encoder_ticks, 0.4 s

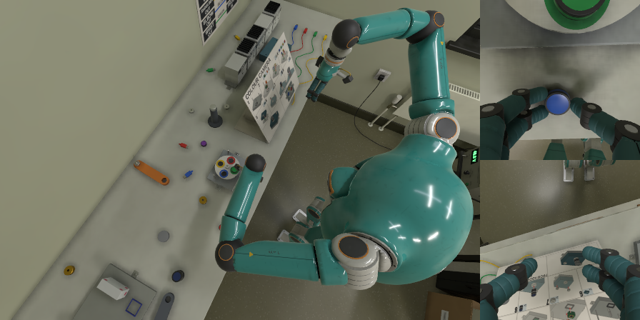R joints 115 75 -75 111 115 -96 -27, 408 -201 310, -1 0 -100, 0 100 0, 50, tips 0 -34 146, 12 33 147, -12 33 147. L joints 67 53 -61 113 -109 90 -10, 410 158 21, 0 0 -100, 16 -99 0, 24, tips 0 20 145, 12 -22 147, -12 -20 147. Torso joints 464. Base. Camera 277 417 969, 24 -30 -92, -76 -65 2
3356,2897,1195,3313,3353,953,1746,50,0,-34,146,12,33,147,-12,33,147,2806,2654,1353,3330,811,3067,1929,24,0,20,145,12,-22,147,-12,-20,147,464,0,0,2048

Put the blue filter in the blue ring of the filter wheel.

3356,2897,1195,3313,3353,953,1746,50,0,-34,146,12,33,147,-12,33,147,2806,2654,1354,3330,811,3067,1929,6,0,11,143,12,-16,145,-12,-14,145,464,0,0,2048
